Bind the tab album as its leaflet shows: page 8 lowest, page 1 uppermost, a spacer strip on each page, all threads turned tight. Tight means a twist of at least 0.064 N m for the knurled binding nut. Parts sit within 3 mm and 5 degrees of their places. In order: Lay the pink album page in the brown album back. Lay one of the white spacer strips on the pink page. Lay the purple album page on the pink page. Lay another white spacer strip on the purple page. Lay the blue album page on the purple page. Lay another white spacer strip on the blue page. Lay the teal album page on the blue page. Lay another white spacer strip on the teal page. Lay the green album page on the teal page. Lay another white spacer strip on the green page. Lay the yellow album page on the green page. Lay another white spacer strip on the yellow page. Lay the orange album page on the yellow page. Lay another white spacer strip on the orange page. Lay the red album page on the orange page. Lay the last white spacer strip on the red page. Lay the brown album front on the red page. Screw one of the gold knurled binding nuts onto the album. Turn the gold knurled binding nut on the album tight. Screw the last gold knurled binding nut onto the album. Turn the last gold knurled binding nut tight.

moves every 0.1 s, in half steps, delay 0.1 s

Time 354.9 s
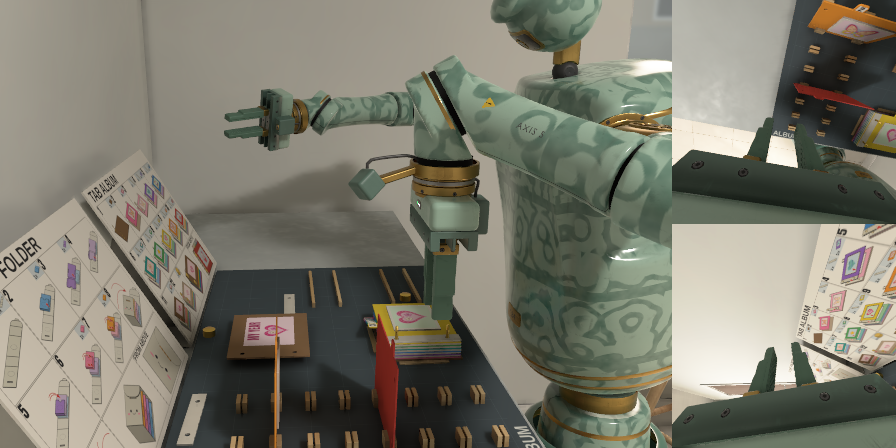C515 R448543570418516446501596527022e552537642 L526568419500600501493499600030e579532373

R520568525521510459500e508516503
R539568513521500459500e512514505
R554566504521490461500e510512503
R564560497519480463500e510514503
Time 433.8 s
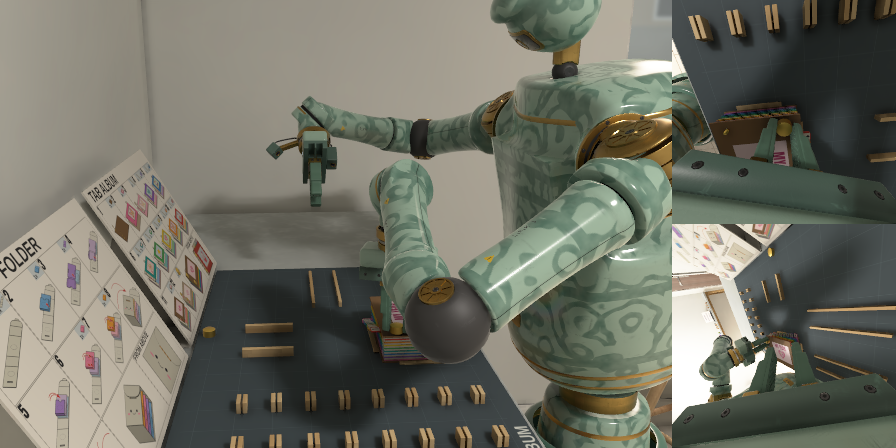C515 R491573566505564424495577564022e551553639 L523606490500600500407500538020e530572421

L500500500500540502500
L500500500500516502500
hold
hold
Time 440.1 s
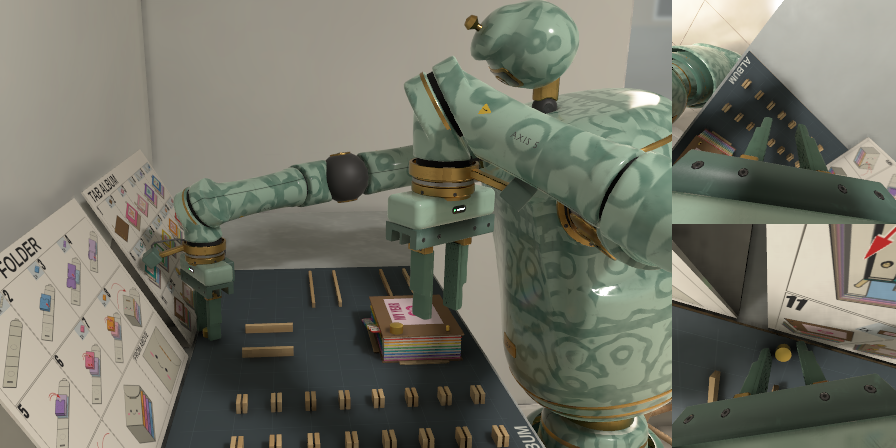C515 R447618512500600500444500583020e504559556 L526568419500600500419501442034e577537373

R502498500
hold
hold
hold
R508466501
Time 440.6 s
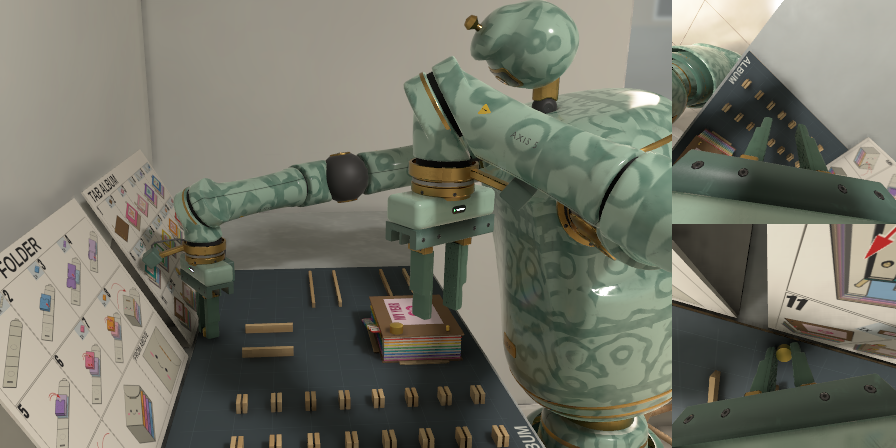C515 R447618512500600500444500583019e504559557 L526568419500600500419501442034e577537373

R522438498
R559438490
R595456485e493478570
R620474482
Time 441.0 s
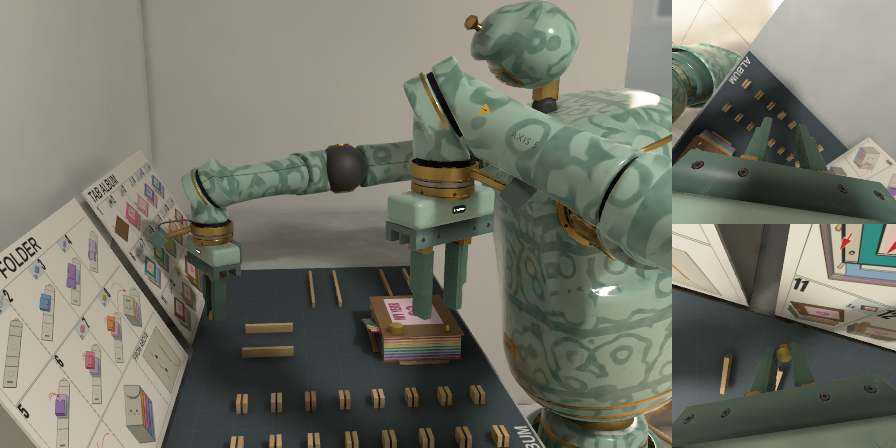C515 R455608510499600500444500583019e502554568 L526568419500600500419501442034e577537373

R632486481
R634494479502500496500
R628494481
R607496483
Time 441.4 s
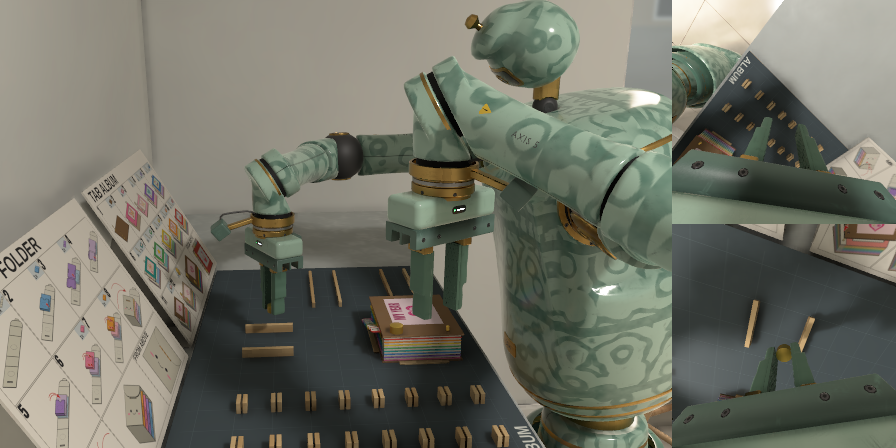C515 R484605505499600500444499583019e502550576 L526569419501600500419501442034e577537373

R577496489
R543498493
R516498497
hold
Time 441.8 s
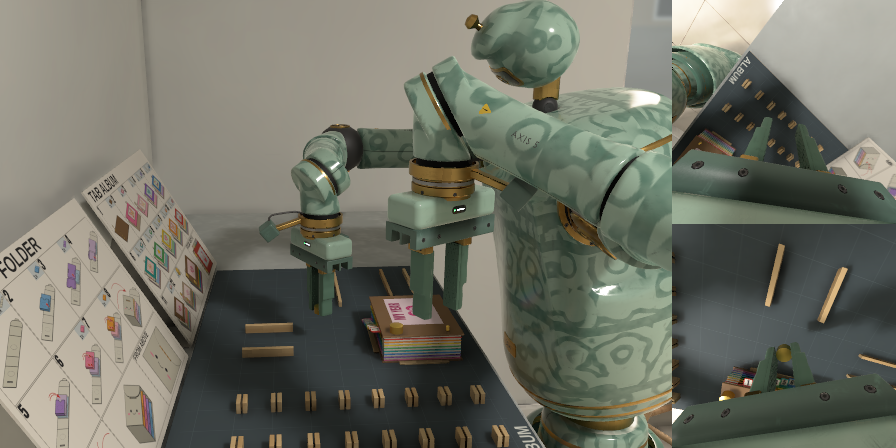C515 R494604504500600500444500583019e502548576 L526568419500600500419501442034e577537373

hold
R502496500 L502496500
R502486500e504474500 L502486500500500502500e502490500
R502472500e510448499 L502472500e502478502
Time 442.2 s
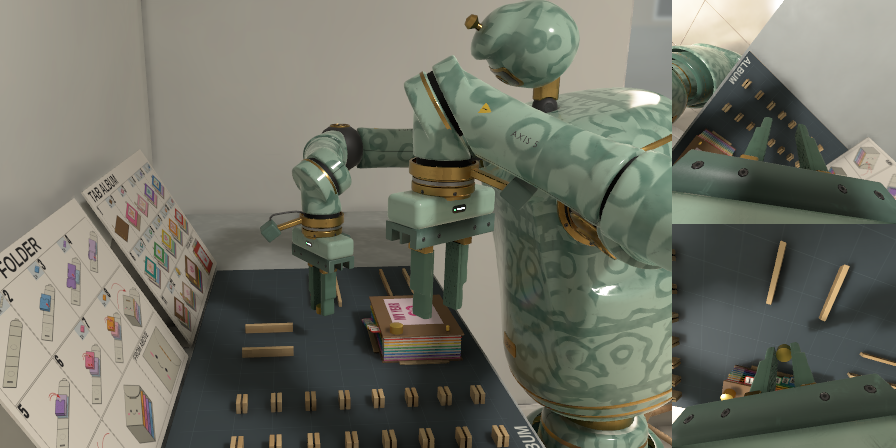C515 R494603504500600500444500583019e502546576 L526567419500600500419500442034e577536373

R502458500500500502500e516432497 L504460502e502466502
R502448500e518428497 L504450502e502458504
R502444500e520430497 L502444500e504450504
R502446500e520436497 L502448500e504452504
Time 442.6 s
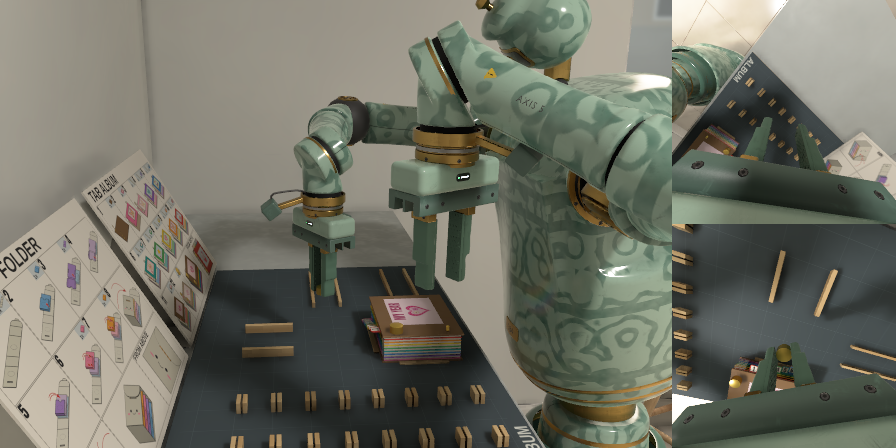C515 R495591504499600501444499583019e506531575 L527556419500600500419500442034e578527374

R500450500e518440497 L502450500e502456504
R500450500e518442497 L502452500e502458504
R500454500e516446497 L500454500e500462504
R502456500e516450497 L500456500e500464504
